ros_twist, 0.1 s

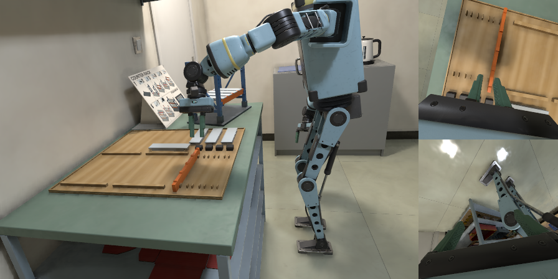R 28 -334 513, 17 52 -83, -77 60 22, 110. L 468 653 949, 0 37 -93, 100 -2 0, 24. Base. Camera 196 1519 1271, 24 -90 -36, -97 -22 -10

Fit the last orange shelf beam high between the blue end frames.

right_twist: {linear: {x: 0.000, y: 0.000, z: 0.000}, angular: {x: 0.00, y: 0.00, z: 0.00}}
right_gripper: {position: 0.110}
left_twist: {linear: {x: 0.024, y: 0.110, z: -0.110}, angular: {x: 0.00, y: 0.00, z: 0.00}}
left_gripper: {position: 0.024}
cmd_vel: {linear: {x: 0.000, y: 0.000}, angular: {z: 0.00}}
